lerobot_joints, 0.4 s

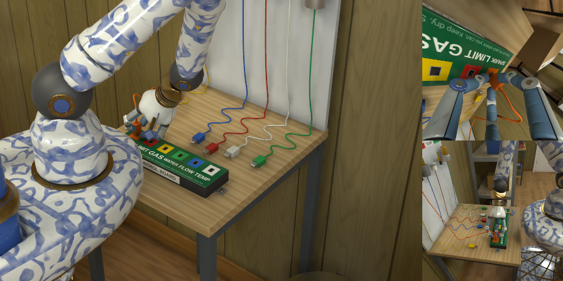R joints 43 44 36 138 43 17 -146, 355 103 797, 1 60 -80, 0 80 60, 20, tips 0 -16 148, 17 9 145, -17 7 145. Torso joints 509. Camera -647 -910 1717, 65 52 -56, 62 -78 0
{"j1.pos": 43.3, "j2.pos": 44.4, "j3.pos": 36.1, "j4.pos": 137.9, "j5.pos": 43.3, "j6.pos": 17.3, "j7.pos": -146.4, "grip.pos": 14, "thumb_x.pos": 0.0, "thumb_y.pos": -16.3, "thumb_z.pos": 147.9, "index_x.pos": 16.7, "index_y.pos": 8.9, "index_z.pos": 144.6, "middle_x.pos": -17.3, "middle_y.pos": 7.2, "middle_z.pos": 144.8, "t1.pos": 509.5}

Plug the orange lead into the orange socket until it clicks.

{"j1.pos": 29.2, "j2.pos": 33.7, "j3.pos": 30.9, "j4.pos": 141.2, "j5.pos": 47.1, "j6.pos": 12.2, "j7.pos": -132.0, "grip.pos": 19, "thumb_x.pos": 0.0, "thumb_y.pos": -20.3, "thumb_z.pos": 148.0, "index_x.pos": 19.8, "index_y.pos": 11.0, "index_z.pos": 144.5, "middle_x.pos": -18.8, "middle_y.pos": 8.7, "middle_z.pos": 144.8, "t1.pos": 509.6}
